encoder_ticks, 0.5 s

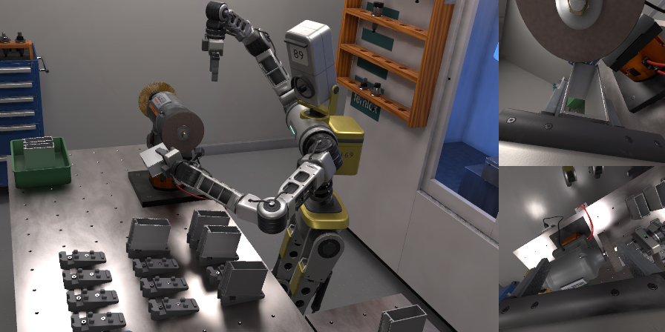R joints 145 17 -104 63 -43 115 -129, 394 -98 493, 0 0 -100, 0 100 0, 110. L joints 61 47 -64 97 -50 21 -127, 561 58 238, 47 -88 -9, -37 -10 -93, 44. Torso joints 477. Base. Camera 534 1754 1010, -14 -90 -42, -99 12 8
3697,2236,863,2769,1562,3358,583,110,2747,2583,1317,3147,1477,2287,606,44,477,0,0,2048

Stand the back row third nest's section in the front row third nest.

3700,2238,864,2772,1563,3359,586,110,2739,2596,1330,3159,1522,2300,562,34,476,0,0,2048
